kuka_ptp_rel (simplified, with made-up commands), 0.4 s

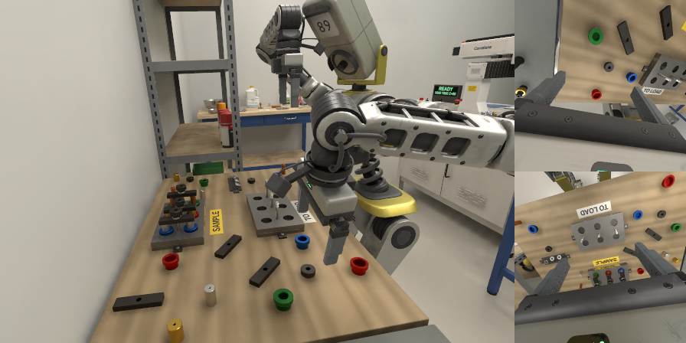R joints 134 8 -85 93 -46 97 -90, 276 41 366, 0 0 -100, 0 100 0, 110. L joints 64 93 -54 105 111 -96 19, 333 416 179, -1 -30 -95, 7 -95 30, 110. Torso joints 425. Base. Camera 494 814 440, -14 -93 -33, -99 17 -4

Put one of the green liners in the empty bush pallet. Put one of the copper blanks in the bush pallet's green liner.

R: PTP_REL {A1 -0.20, A2 0.11, A3 -0.17, A4 0.41, A5 -0.17, A6 -0.35, A7 0.08}
L: PTP_REL {A1 17.52, A2 -9.83, A3 -17.43, A4 2.59, A5 -5.29, A6 -0.67, A7 3.19}
SET_torso({t1 2.4})
